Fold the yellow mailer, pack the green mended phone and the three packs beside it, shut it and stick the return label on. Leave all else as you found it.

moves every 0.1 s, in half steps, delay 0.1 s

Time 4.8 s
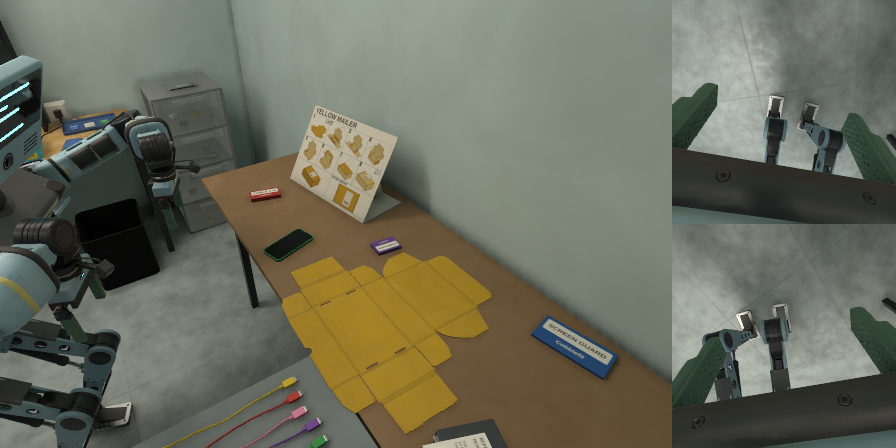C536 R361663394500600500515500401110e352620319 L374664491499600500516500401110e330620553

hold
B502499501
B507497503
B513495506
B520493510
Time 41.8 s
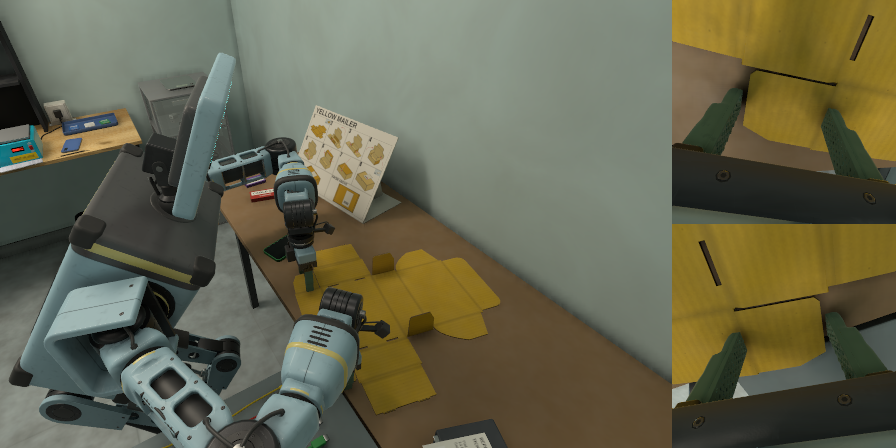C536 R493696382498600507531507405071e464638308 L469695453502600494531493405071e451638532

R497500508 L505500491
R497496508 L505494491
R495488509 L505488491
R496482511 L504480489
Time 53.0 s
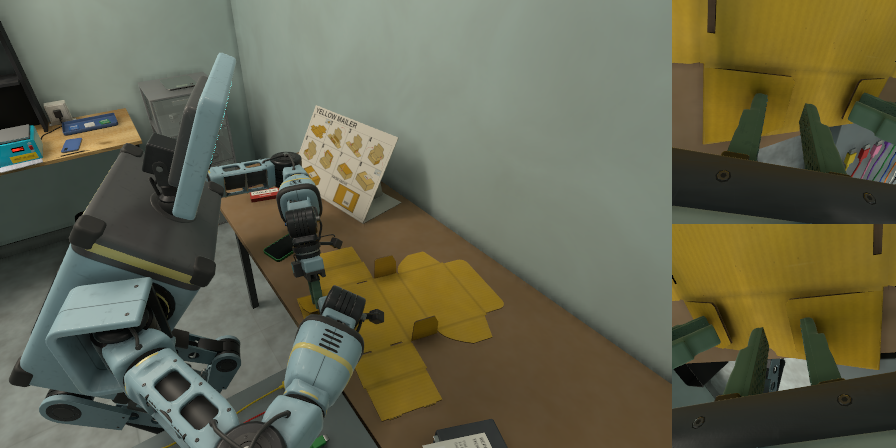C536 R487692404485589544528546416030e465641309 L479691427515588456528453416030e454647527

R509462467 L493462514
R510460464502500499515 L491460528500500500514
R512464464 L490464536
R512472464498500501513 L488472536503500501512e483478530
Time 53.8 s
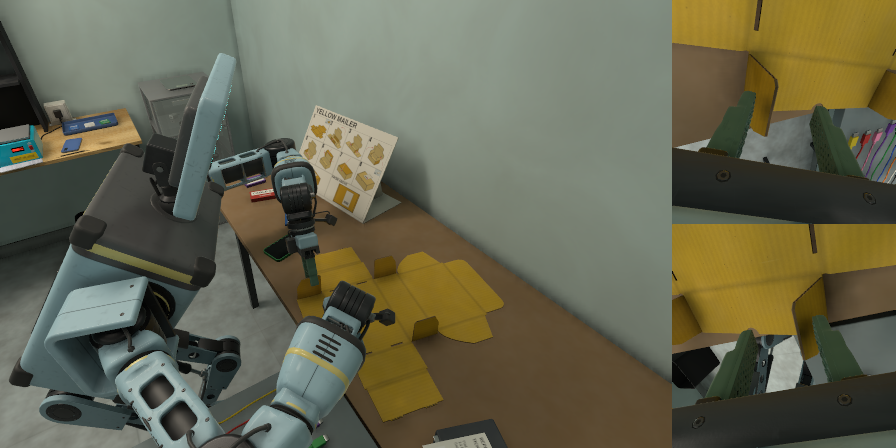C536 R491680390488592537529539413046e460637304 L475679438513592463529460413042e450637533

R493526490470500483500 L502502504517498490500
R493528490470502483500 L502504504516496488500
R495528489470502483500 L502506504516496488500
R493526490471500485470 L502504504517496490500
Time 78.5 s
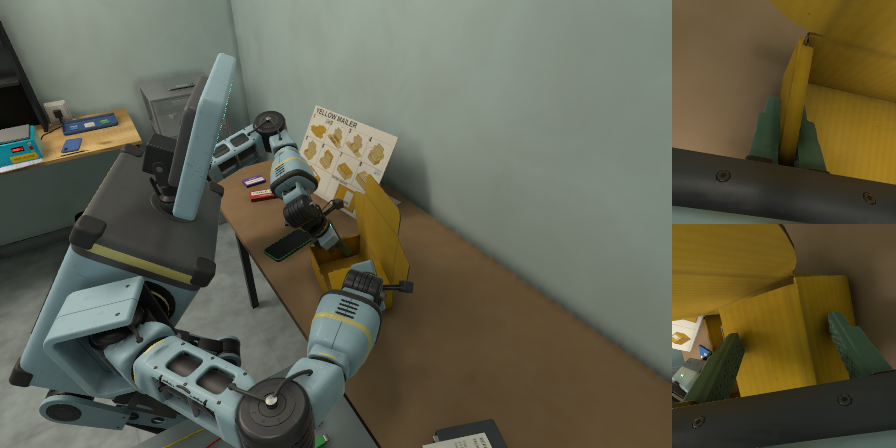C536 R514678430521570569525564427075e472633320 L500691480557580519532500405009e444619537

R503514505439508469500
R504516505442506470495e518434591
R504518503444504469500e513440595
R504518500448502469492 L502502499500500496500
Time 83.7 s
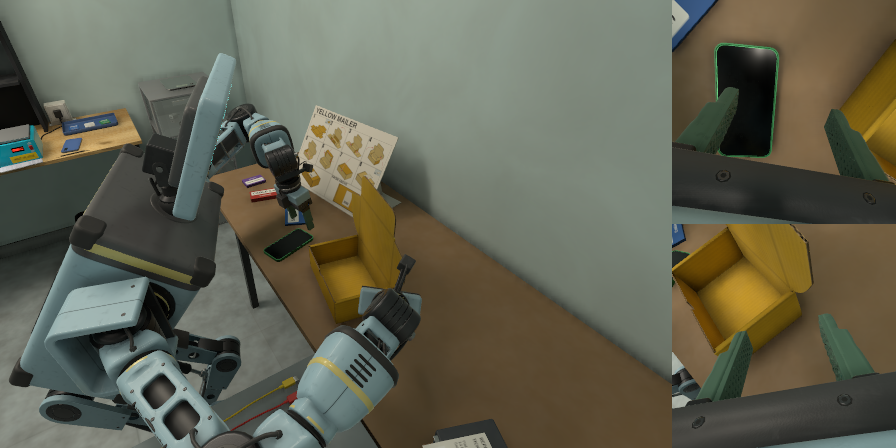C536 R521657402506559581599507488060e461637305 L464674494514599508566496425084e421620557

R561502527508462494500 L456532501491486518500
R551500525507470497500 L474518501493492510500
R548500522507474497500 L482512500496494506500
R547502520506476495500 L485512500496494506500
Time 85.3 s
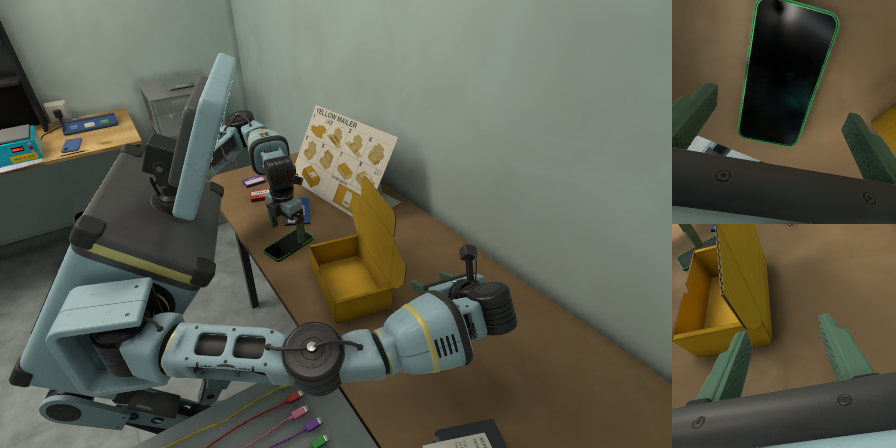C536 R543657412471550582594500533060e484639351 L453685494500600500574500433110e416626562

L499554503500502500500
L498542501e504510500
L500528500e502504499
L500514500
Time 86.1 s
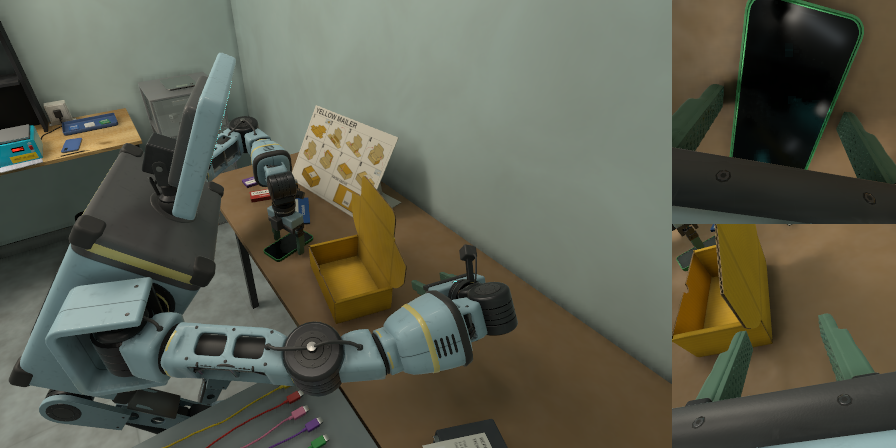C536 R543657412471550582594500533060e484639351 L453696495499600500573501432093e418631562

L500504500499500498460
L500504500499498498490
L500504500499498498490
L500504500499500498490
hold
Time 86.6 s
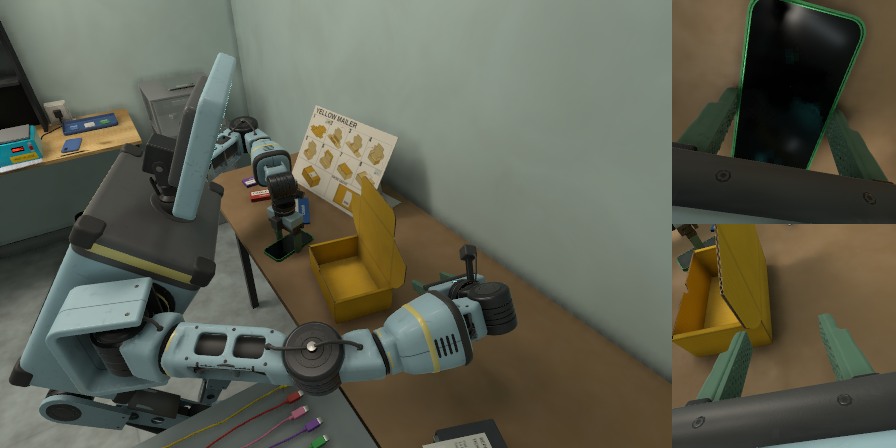C536 R543657412471550582594500533060e484639351 L453696495500600501574501432076e417631562

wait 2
L500492500
L500470500
L502450499
L502442499
L500456500
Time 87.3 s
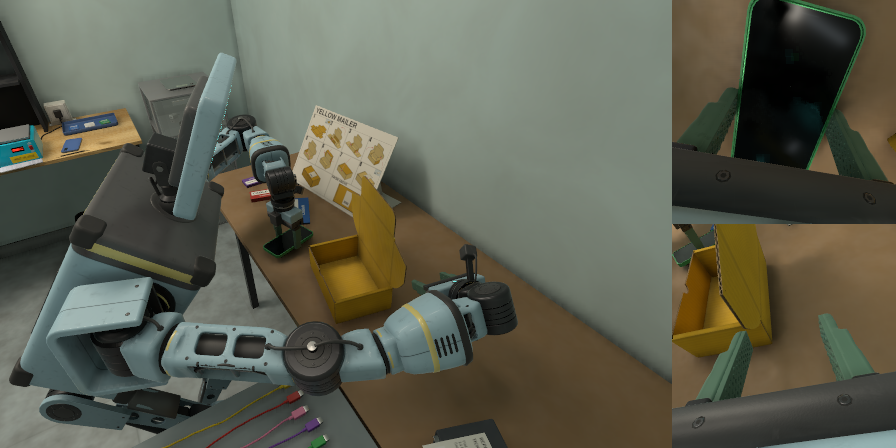C536 R543657412471550582594500533060e484639351 L453691495500600500574500432076e416629562

L500480500
hold
hold
hold
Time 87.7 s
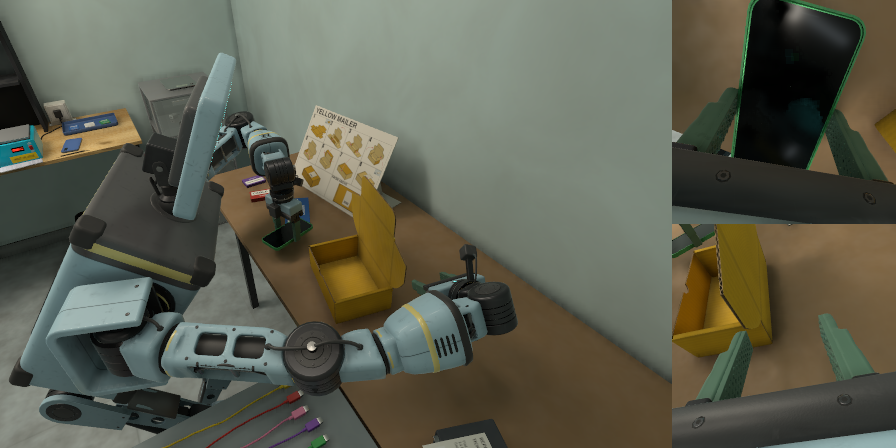C536 R543657412471550582594500533060e484639351 L453685495500600500574500432076e416627562

L517484499500514500500
L534468497500532500500
L548454495500546500500e525478482
L556448496500554500500e530474475
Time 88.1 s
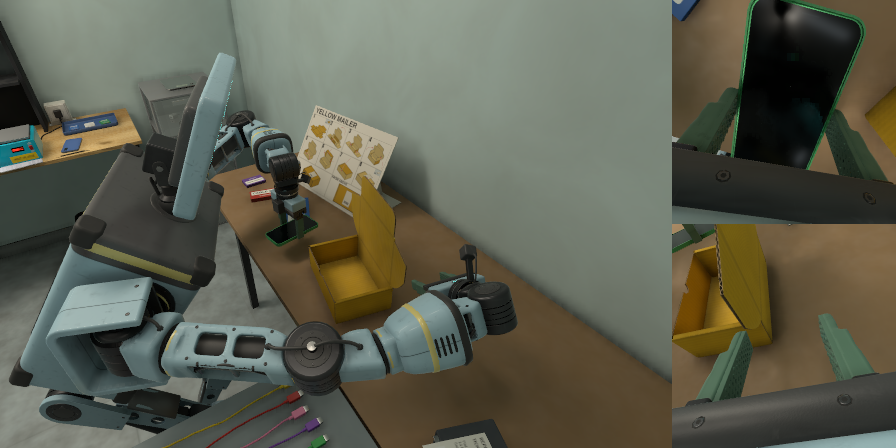C536 R543657412471550582594500533060e484639351 L458681494500600500562500421076e418626561

L559444494502556499500e534476473
L558448491502558499500e536480472
L553458477502558499500e542484467
L548470462500558500500e548486460
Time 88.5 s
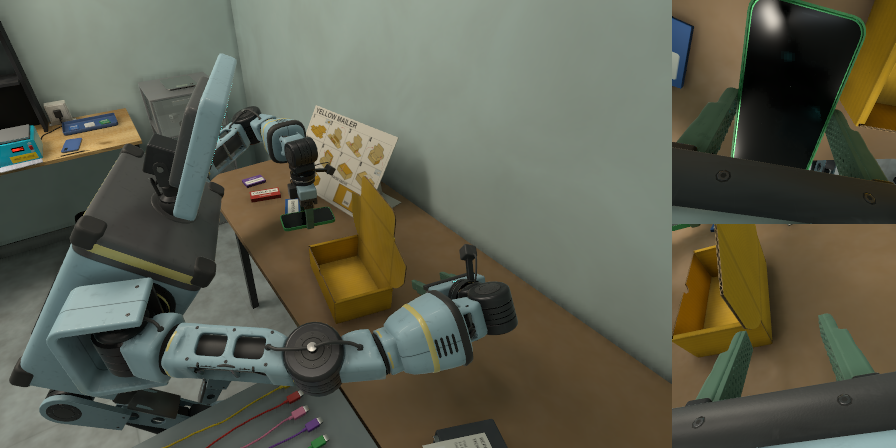C536 R543657412471550582594500533060e484640350 L471669492500600500523500403076e425621555

L543486445500558500500e553488453
L539496433501558497500
L535500428501558497500
L533500425500558500500
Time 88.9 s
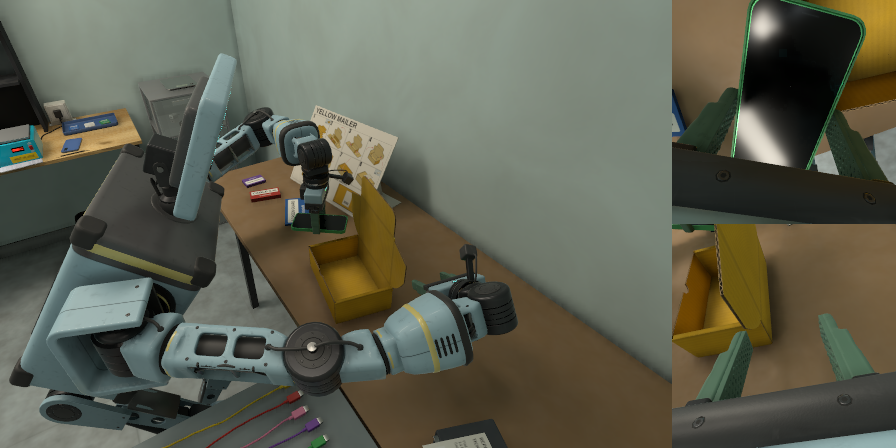C536 R543657412471550582594500533060e484640350 L480667480500600500479500402076e436619545

L535500424500558500500
L536502426500560500500e547498434
L536502426499558498500
L534500427499558498500
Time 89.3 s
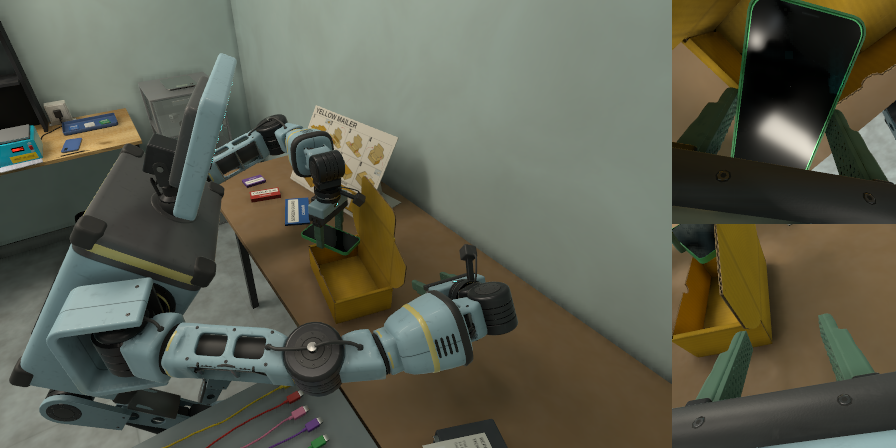C536 R543657412471550582594500533060e484640350 L488667463499600500438500421076e448619531

L534502427502558499500
L535504428502556499500
L532516436499548498500
L526534448499536498500
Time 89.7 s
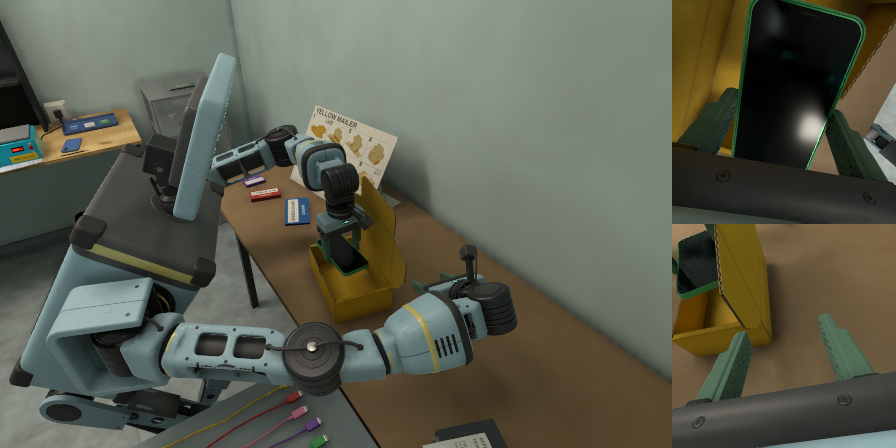C536 R543658412471550582594500533060e484639351 L495668447500600501411500454076e456621515

R500500500 L522556466499522498500e515524466
L516572477500510500500
L513576485
L510576489
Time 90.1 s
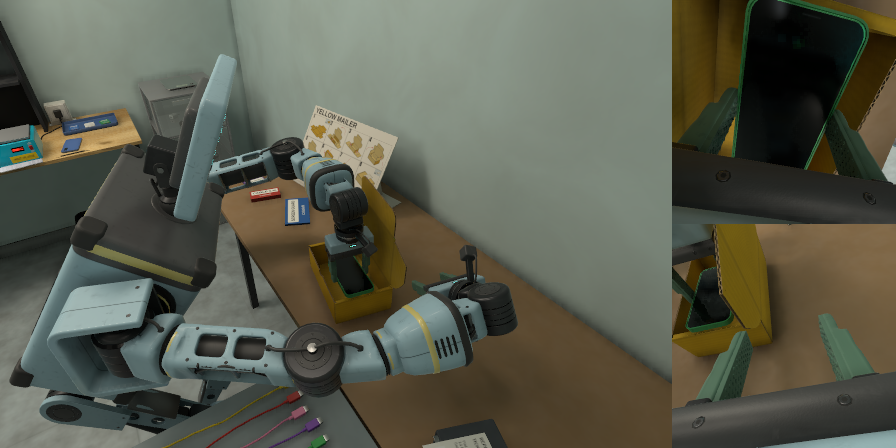C536 R543658412471550582594500533060e484640350 L500680440500600499406500467076e460627507

L510562493
L507544497
L505554497
L505564497502500499515
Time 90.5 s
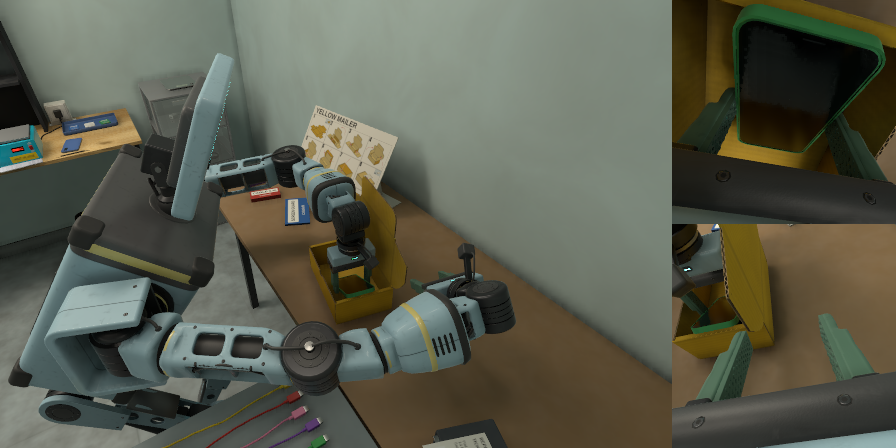C536 R542657412471550582594500533060e484640350 L501688439500600499406500467076e461633505

L504556500
hold
hold
hold
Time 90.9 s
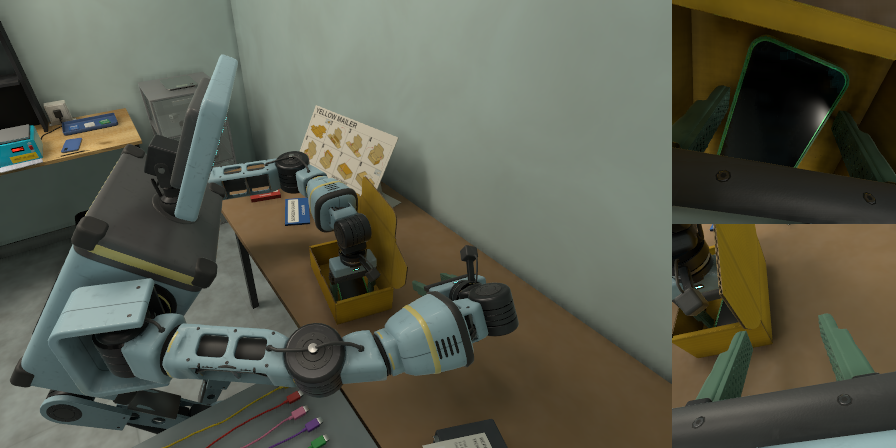C536 R543658412471550582594500533060e484640350 L501695438500600500405500467090e462637505

hold
hold
hold
L500494500e498488501
L498464501
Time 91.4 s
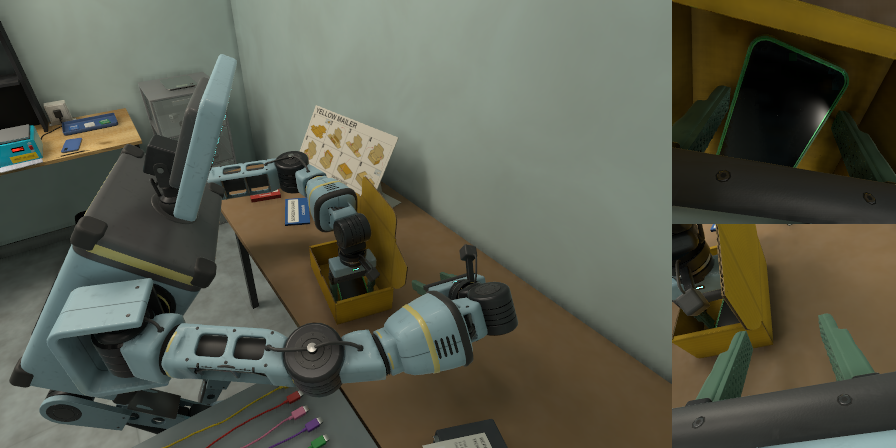C536 R543657412471550582594500533060e484640350 L501695438500600500406500467090e462637505

L497428499
L495402503
L492392511e490444507
L482410537500502500500e485452534
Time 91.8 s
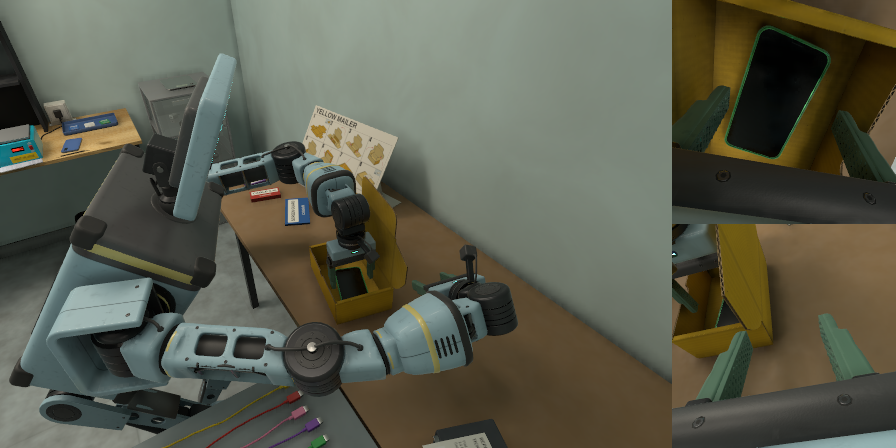C536 R543658412471550582594500533060e484640350 L500679439500600500406500467090e461629505

L470440564500504500500e475468565
L462472595498504501500e466488593
L457492615499506503500e454500610
L454500623501508502500e444506612
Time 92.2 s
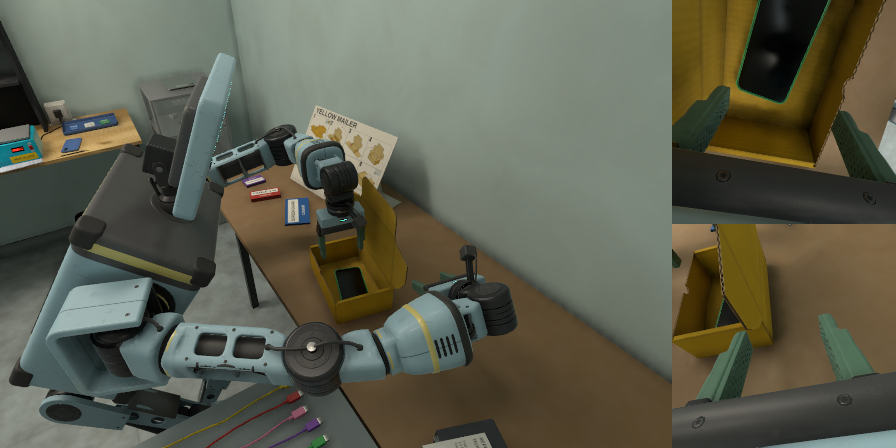C536 R543658412471550582594500533060e484640351 L495668452501600500405501469090e456622518

L451500622501508502500e435512607
L452502624501506502500e426514603
L452504624501506502520e420518594
L453506621500506500500e413518587
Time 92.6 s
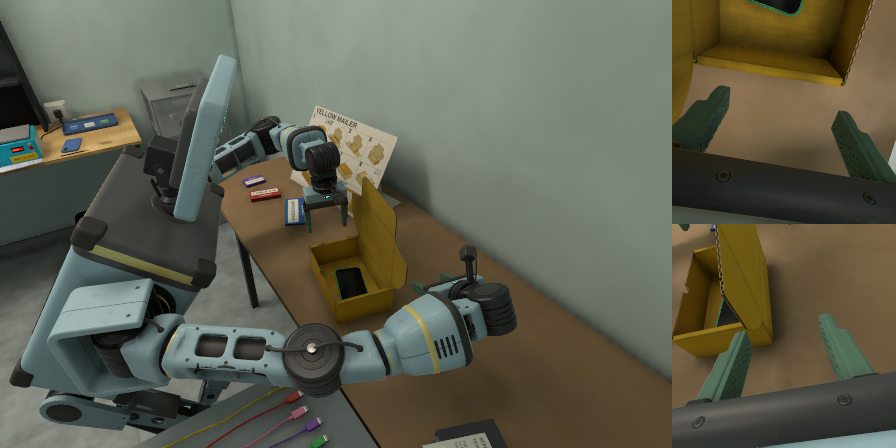C536 R543658412471550582594500533060e484640350 L484668478500600500403500474090e441624542

L447516619501508502500e406524581
L447526618501508502500e401530572
L446532616503506501500e395530564
L442534613503506501500e389530552
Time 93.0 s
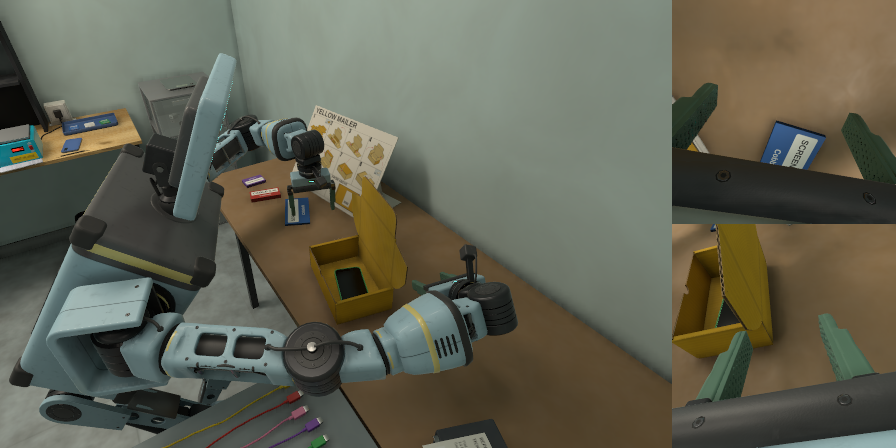C536 R543658412471550582594500533060e484640350 L472672508500600499402500480110e421629560

L444532612500506500500e388528543
L445534609500506500500
L450532601501506502500
L461524578503506501500
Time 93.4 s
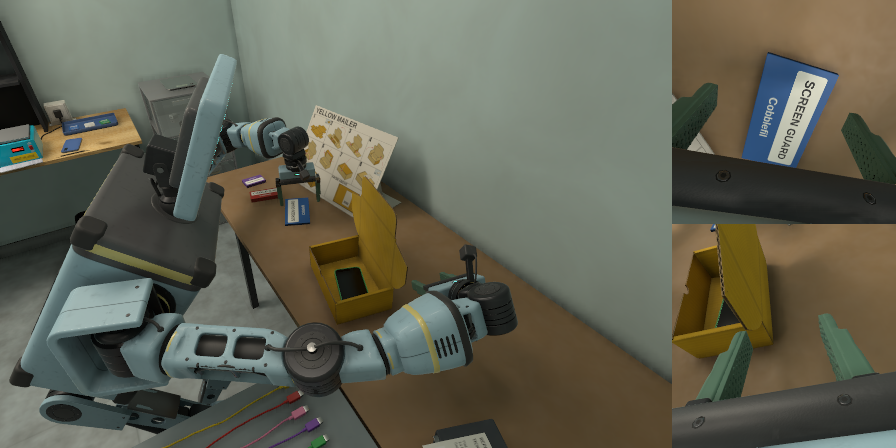C536 R543657412471550582594500533060e484640350 L460679532501600499401500485110e396636570

L474514549
L489506523
hold
hold
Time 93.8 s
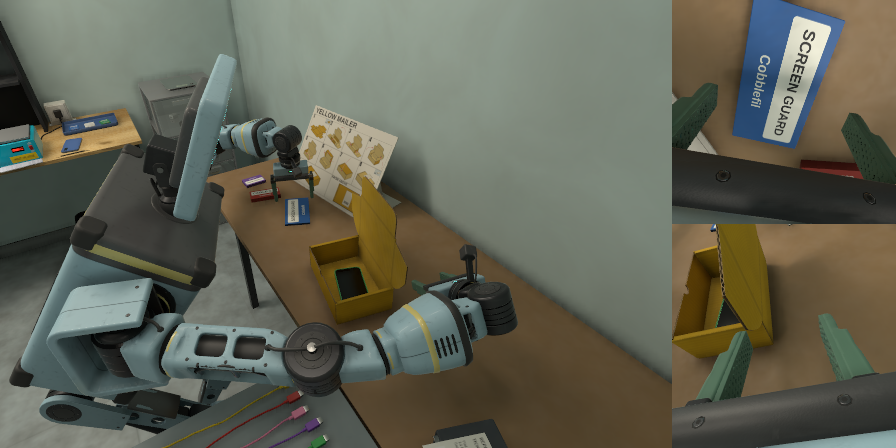C536 R543657412471550582594500533060e484640350 L455682541500600500401500487110e385639571

hold
L504524503500502500500
L504548505500504500500
L505558506500504500500
L504554505500504500500
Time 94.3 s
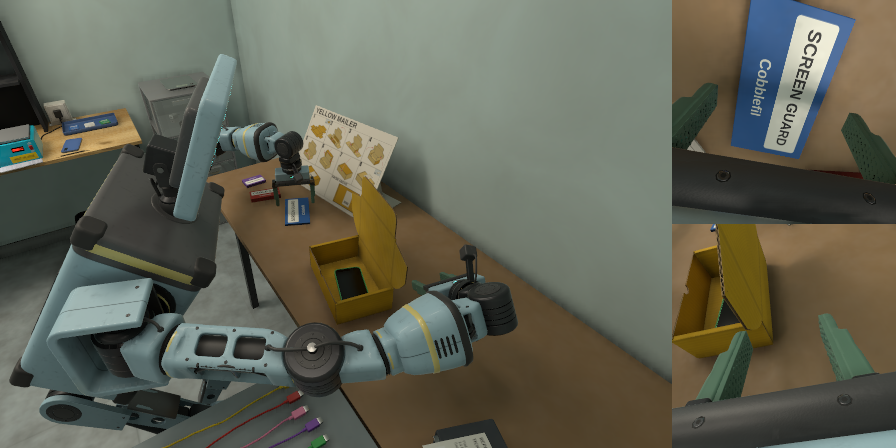C536 R543658412471550582594500533060e484640350 L456688541500600500401500489110e385640571

L504542503
L501528502
L500514500
hold
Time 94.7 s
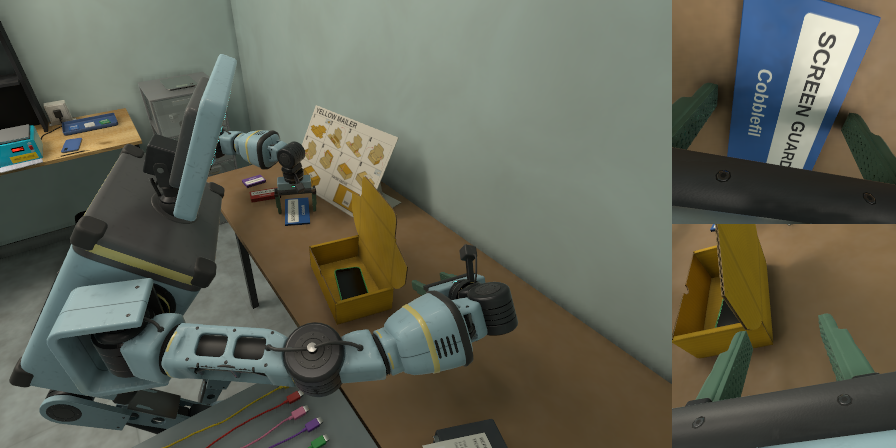C536 R543657412471550582594500533060e484640350 L456696542500600500400500490110e385641571

L500506500500502500460
L500506500499500498460
L500506500499500498460
L500506500500500500460
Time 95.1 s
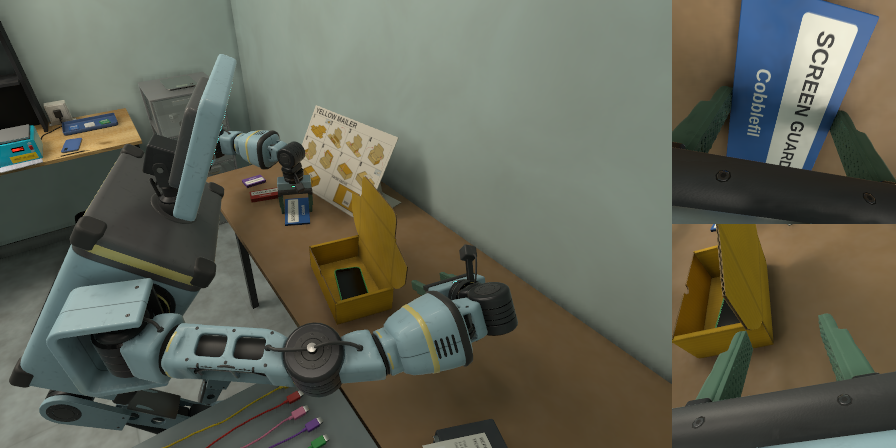C536 R543657412471550582594500533060e484640350 L456696542500600500400500490084e385641571

L502506499502500499490
L502506499502500499490
L502506499500500500490
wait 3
L502494499
L502472499
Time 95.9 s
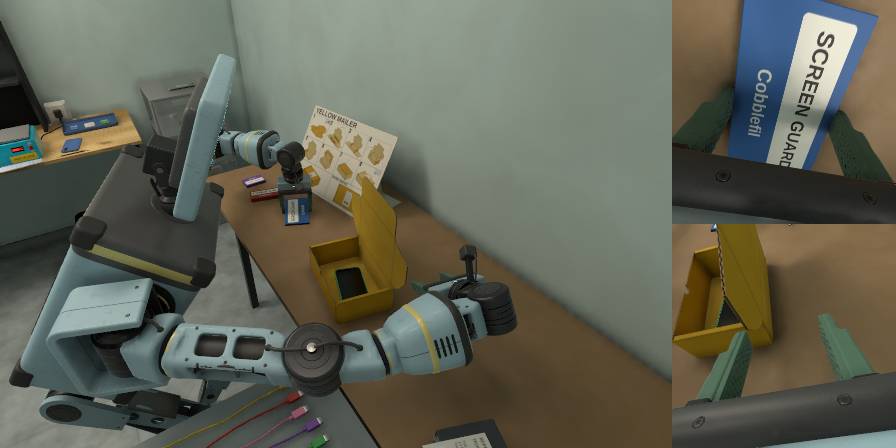C536 R543657412471550582594500533060e484640350 L456696542500600500400500491082e385641571

L502450499
L500444500
L500456500
L500480500500500500500
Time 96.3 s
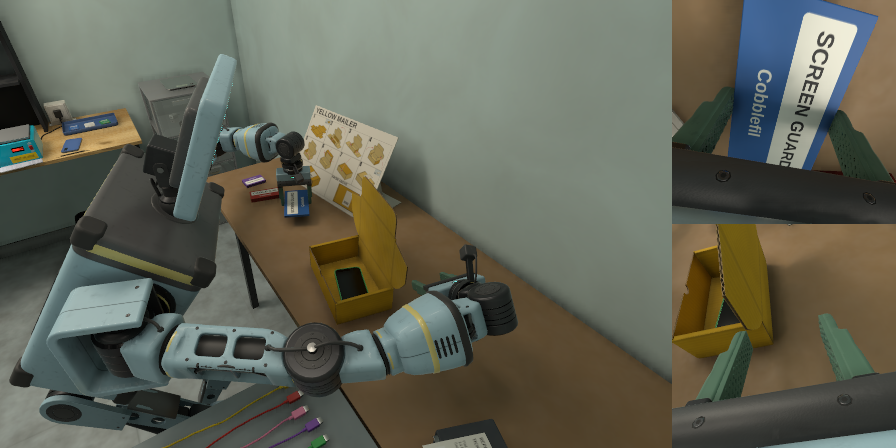C536 R543657412471550582594500533060e484640350 L456686542500600500400500491082e385640571

hold
hold
L513490472500498500500e523488498
L528478441500496500500e553482495
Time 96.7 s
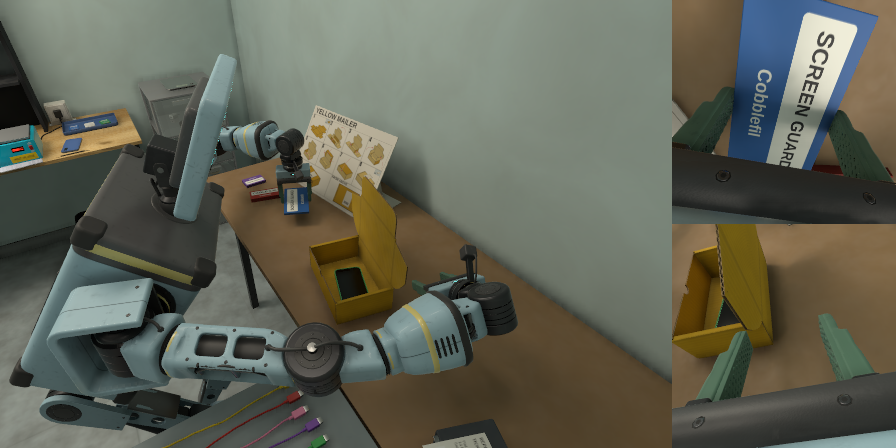C536 R543657412471550582594500533060e484640350 L456685541500600500400500490082e386640571

L540466415500494500500e578478488
L547462403500492500500e594476480
L550458395500492500500
L549458393498490501500
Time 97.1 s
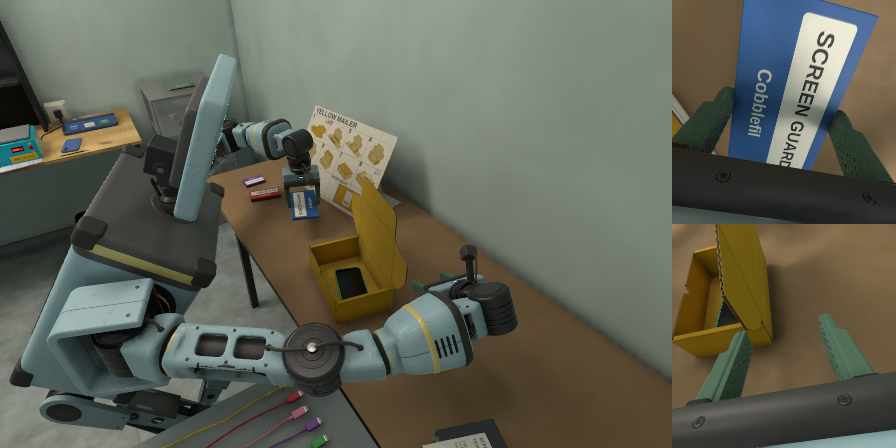C536 R543658412471550582594500533060e484640350 L464678525500600500401500486082e401635568

L551458392497490499500
L549462393499492498500e596466442
L549470391499492498500e591466435
L548478389500492500500e586470429
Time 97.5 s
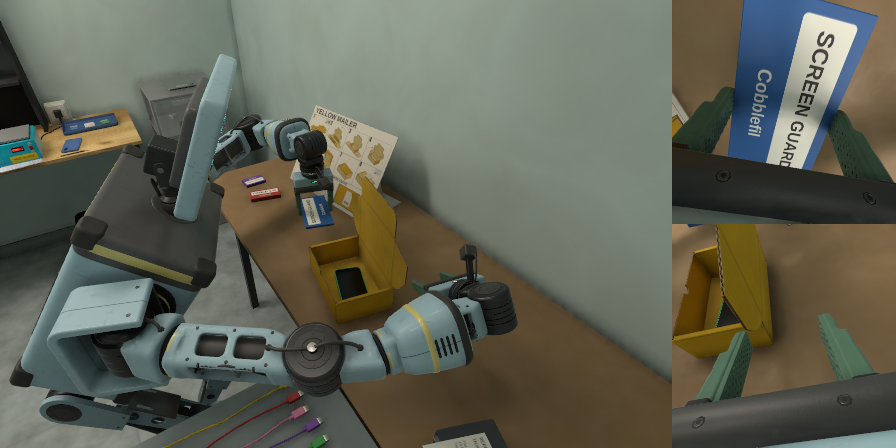C536 R543657412471550582594500533060e484640350 L477669499500600500402500479082e424628558

L544490387500492500500
L543498385499492498500
L543502385499492498500
L542504386497492499500e565490403
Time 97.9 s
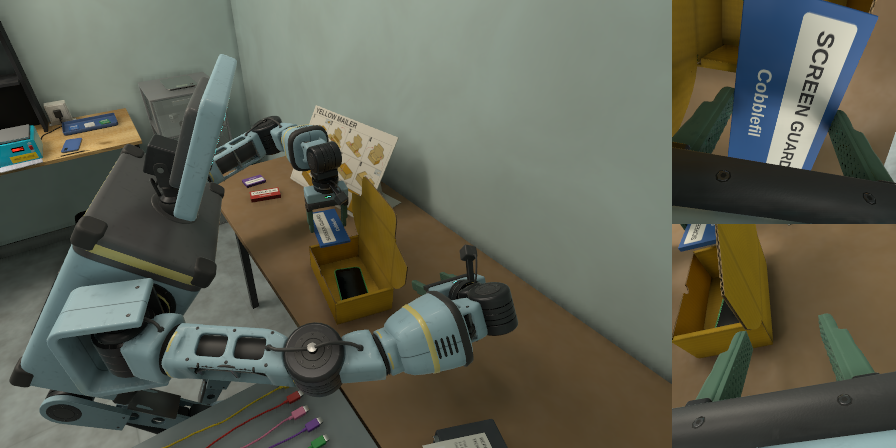C536 R543658412471550582594500533060e484640350 L486667474500600501404500472082e442624540

L538514396497492499500e552496412
L535528413499494498500e541506423
L528550441500496500500e528520447
L523564463
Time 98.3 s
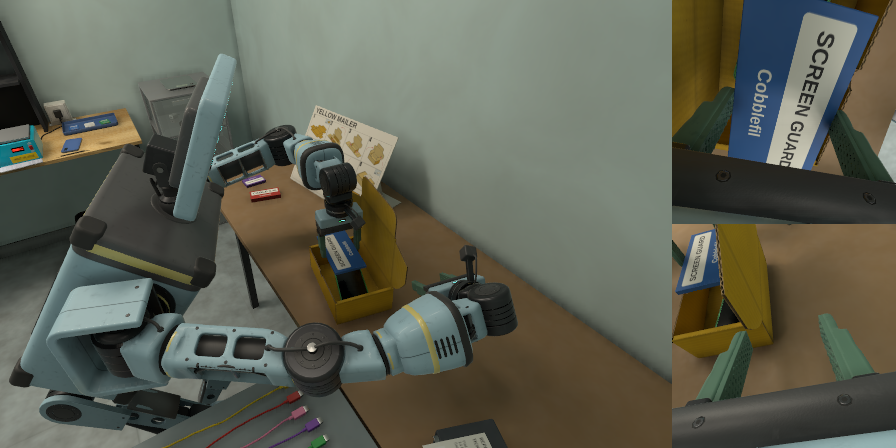C536 R543658412471550582594500533060e484640350 L494671453500600500405500468082e455623521

L517576479
L513572485499500498500
L509556491
L506538495
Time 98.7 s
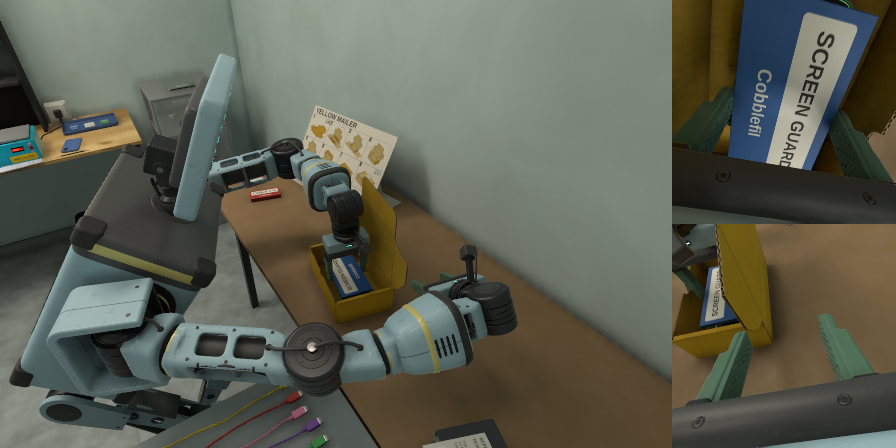C536 R543658412471550582594500533060e484640350 L498687448500600500406500467082e458631515

L504528498
L500526500500500500517
L500516500e500502500
L500506500
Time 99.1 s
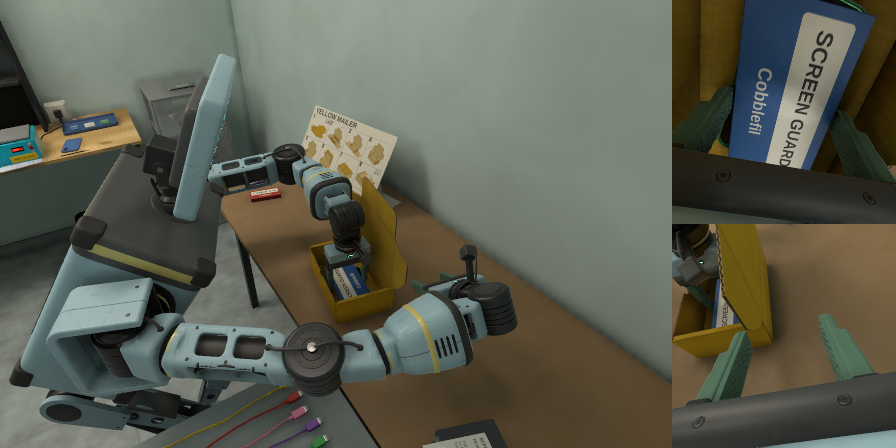C536 R543657412471550582594500533060e484640350 L498693448500600500406500467093e459635514

hold
hold
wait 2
L500494500
L497464499
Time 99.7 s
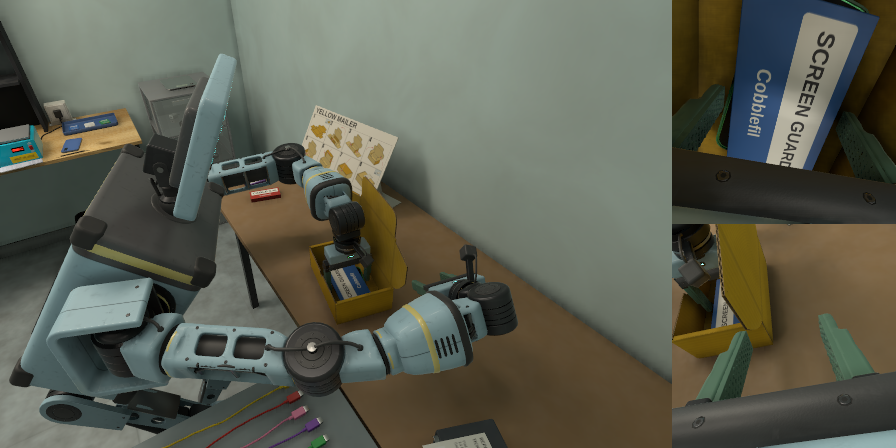C536 R543657412471550582594500533060e484640350 L498693448500600500406500467099e459635514

L496430500
L492406506500498500500
L487400515500494500500e486442513
L474420539500486500500
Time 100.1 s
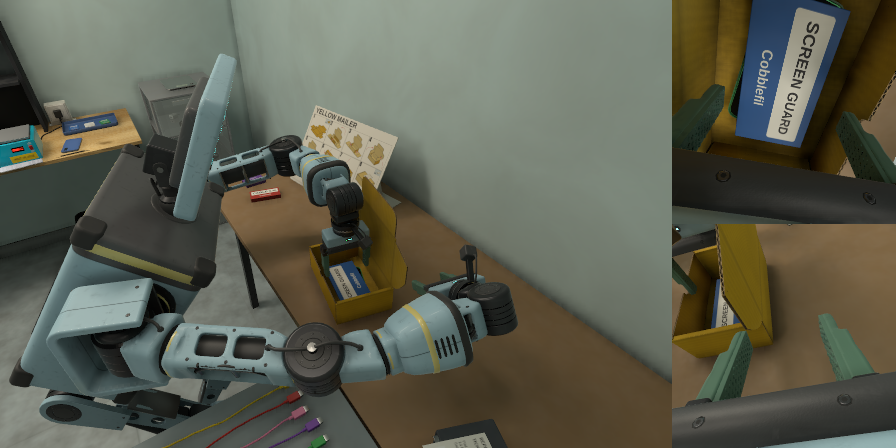C536 R543657412471550582594500533060e484640350 L497677449500600500406500466099e458629515

L461450567500478500500
L448476593501470502500
L440492607501464502500e439496601
L436500614500460500500e425502608
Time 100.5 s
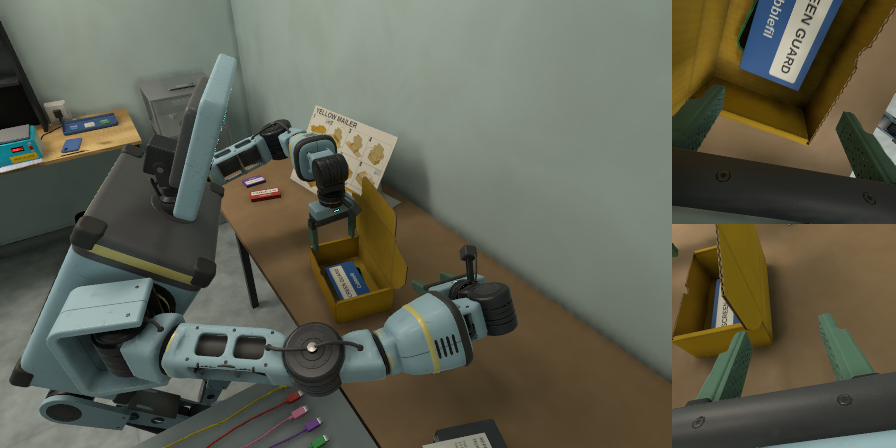C536 R543658412471550582594500533060e484640350 L488667464500600500414500449099e451622528

L436502614498460501491e417506601
L436504614499462503500e408512596
L433508613501462502500e405518584
L432514609501462502500e397522577
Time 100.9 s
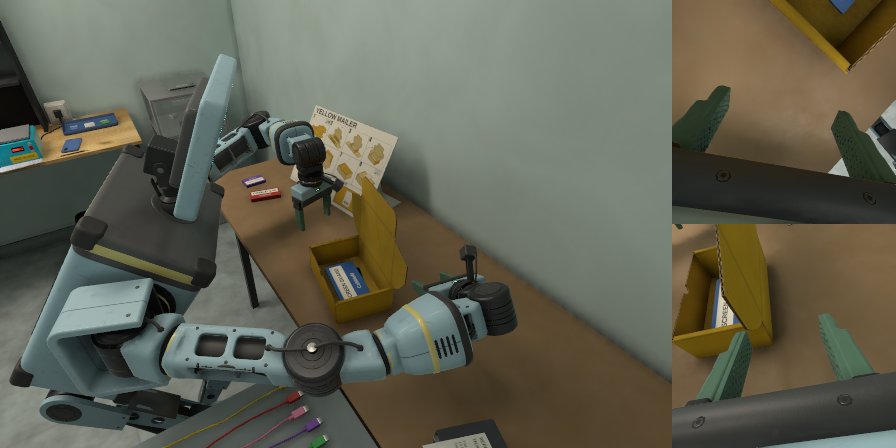C536 R543657412471550582594500533060e484640350 L474668489501600500432500426090e433623550

L431518607501462502500e389526569
L430520610501462502500e380530560
L429520608501462502500
L428520606501462502500
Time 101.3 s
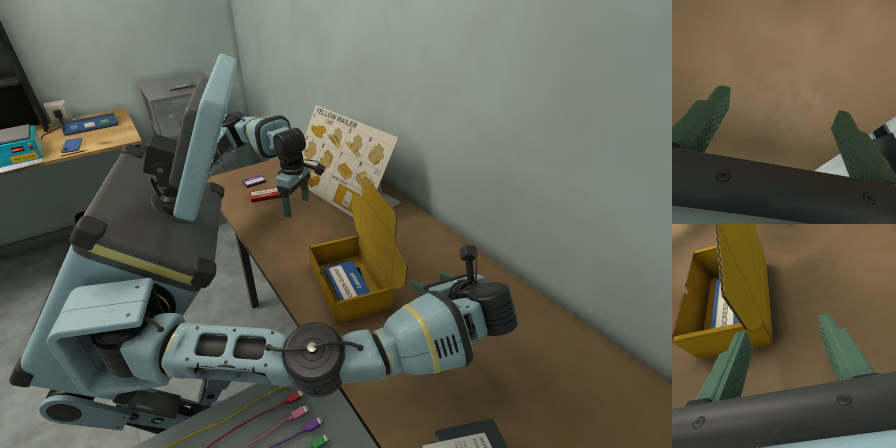C536 R543658412471550582594500533060e484640350 L459672513501600500456500410090e408628565

L429520608500460500500
L431520607500462500500
L429520608501462502500
L429520608501462502500
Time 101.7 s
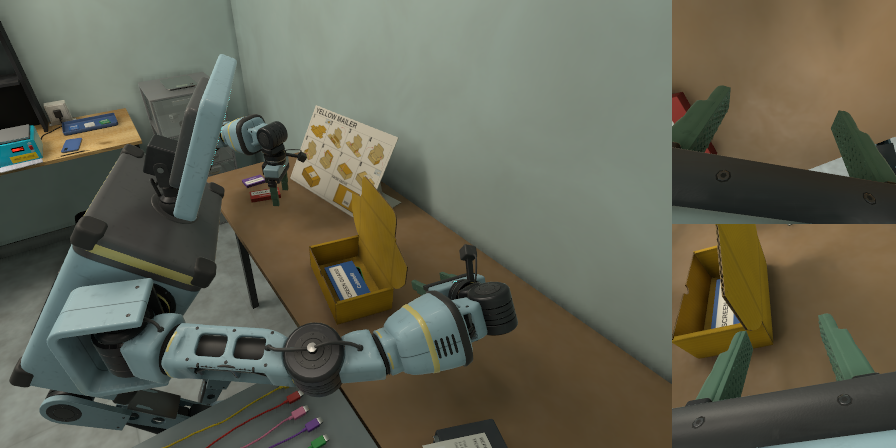C536 R543657412471550582594500533060e484640350 L443676536501600500484500401090e380638571

L430520605501462502500
Re501500502 L433520602501464502500e406530478
L438518595503466501500e423528476
L454514572502474499500
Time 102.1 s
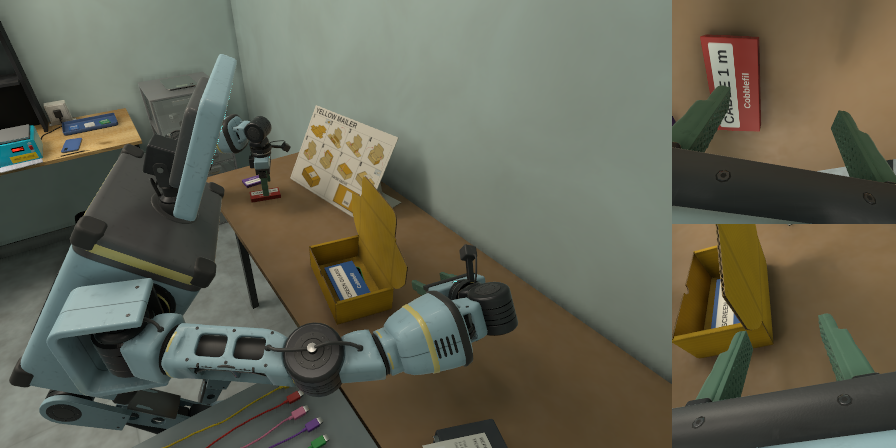C536 R543657412471550582594500533060e484640350 L428680558500600500512500401090e356644568

L469510547500484500500
L486504522501492502500
L496500506
hold
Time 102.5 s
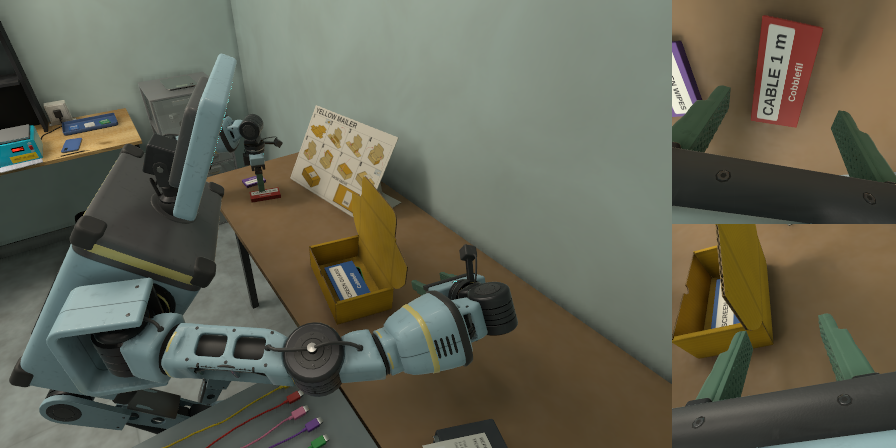C536 R543657412471550582594500533060e484640350 L422682567500600500523500403090e348647565

hold
L505524502500498500500
L509548505500496500500
L507558506500496500500
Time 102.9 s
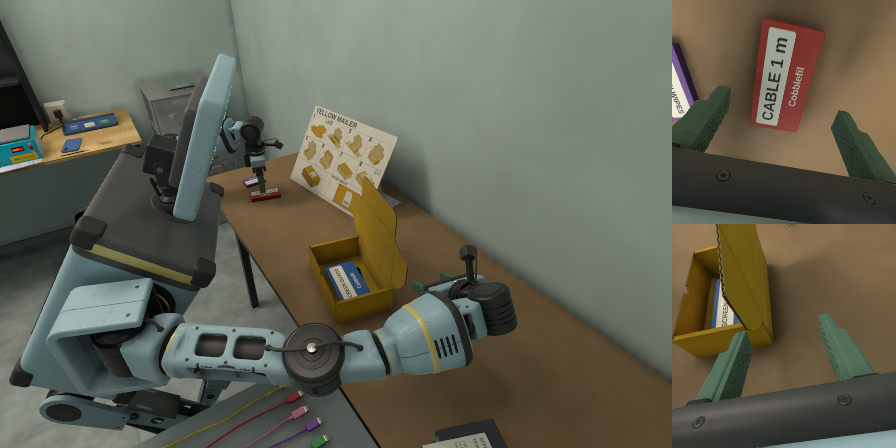C536 R543657412471550582594500533060e484640350 L423685567499600500524500403090e348647565

L507554506501496497500
L505542502
L501528502500498500500
L500514500
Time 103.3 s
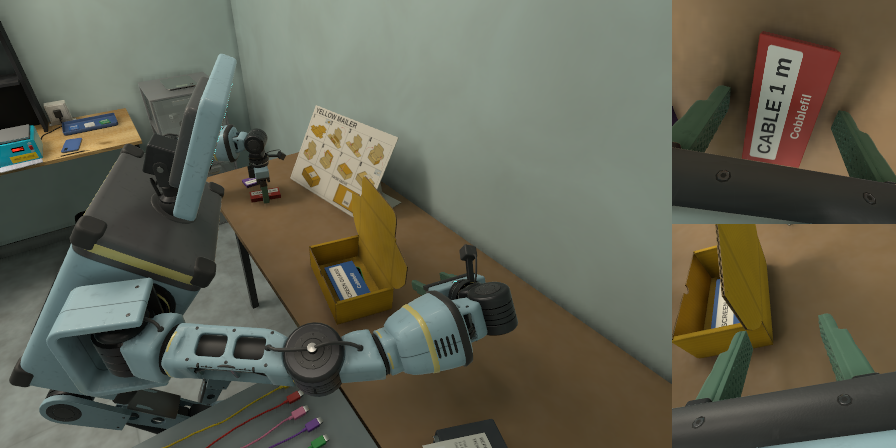C536 R543657412471550582594500533060e484640350 L424696568500600500527500404090e347646564

hold
L500506500500500500460
L500506500500500500460
L500506500500500500460
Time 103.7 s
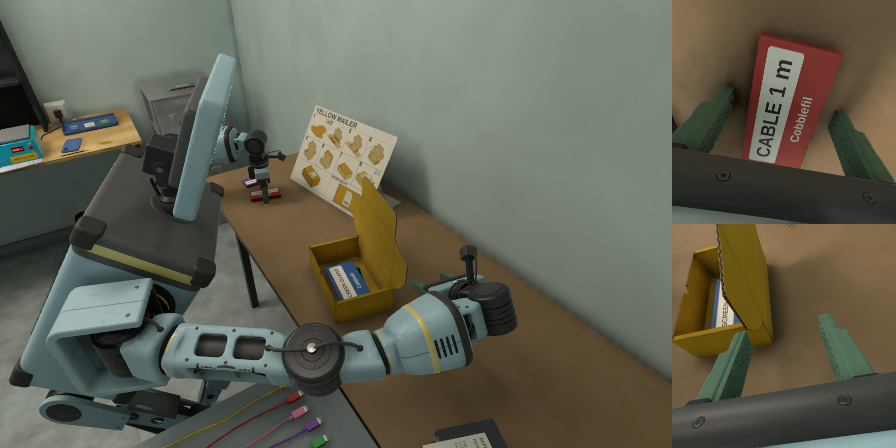C536 R543657412471550582594500533060e484640351 L424696568500600500527500404077e347646564

L498506501501500502460
L499506503500500500460
L499506503500500500490
L499506503501500502490
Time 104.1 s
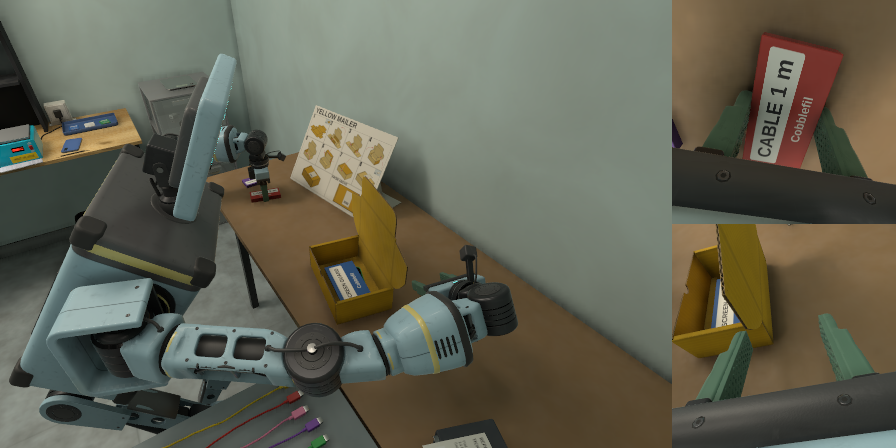C536 R543657412471550582594500533060e484640350 L424696568500600500527500404053e347646564

L499506503501502502490
hold
hold
L498494501
L498472501
